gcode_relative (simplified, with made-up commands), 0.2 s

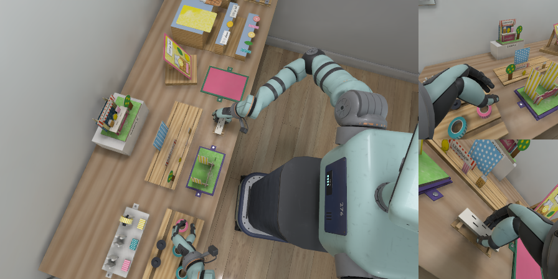R 416 -287 844, 1 4 -100, 99 -15 0, 24, tips 13 22 105, 18 58 105, 3 58 105. L 477 144 965, -9 -64 -77, -99 15 0, 15, tips 12 -26 105, 18 -53 105, 4 -53 105. Base. Camera 415 85 1809, 4 -28 -96, -99 -15 0

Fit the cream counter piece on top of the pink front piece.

T1 G91 G1 X-0.1 Y-0.5 Z10.4 A0.0 B0.0 C0.0 S9.1
T2 G91 G1 X0.0 Y0.0 Z0.0 A0.0 B0.0 C0.0 S15.2
